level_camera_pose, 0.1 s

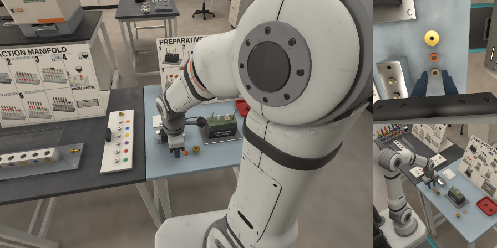R -37 545 365, 1 100 0, 17 0 -98, 30. Camera 1423, 0 74 67, 100 0 0
R491636341501600500517500402030

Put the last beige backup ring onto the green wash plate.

R491639341501600500517500402030
